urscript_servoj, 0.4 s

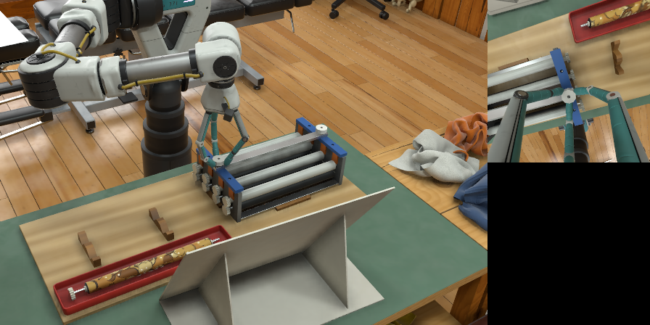R joints 98 39 -80 103 -88 100 21, 502 -94 126, 0 0 -100, -73 -69 0, 22, tips 0 -17 199, 15 9 199, -15 10 199. Torso joints 248. Base. Camera 1524 -677 958, -69 44 -58, 51 86 4
servoj([1.7043, 0.6818, -1.4035, 1.8042, -1.5355, 1.7399, 0.3663])
rq_move(223)
set_thumb([0.000, -0.017, 0.199])
set_index([0.015, 0.009, 0.199])
set_middle([-0.015, 0.010, 0.199])
set_torso([0.248])
set_base([0.000, 0.000, 0.0000])

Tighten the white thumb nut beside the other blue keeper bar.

servoj([1.7090, 0.6809, -1.4115, 1.8032, -1.5343, 1.7350, 1.3307])
rq_move(244)
set_thumb([0.000, 0.007, 0.190])
set_index([-0.012, -0.009, 0.186])
set_middle([0.011, -0.011, 0.185])
set_torso([0.249])
set_base([0.000, 0.000, 0.0003])
